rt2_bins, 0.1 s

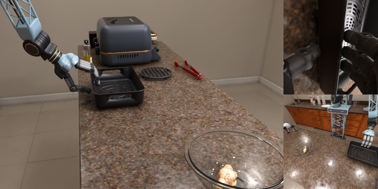R 590 548 970, 71 -1 -70, 70 -1 71, 36, tips 0 -31 176, 30 28 178, 0 28 178, -30 28 178. Camera 573 -583 1418, 19 89 -41, 98 -21 0

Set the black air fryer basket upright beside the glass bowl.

0 128 128 125 128 128 128 196 128 128 128 128 128 128 128 128 128 128 128 128
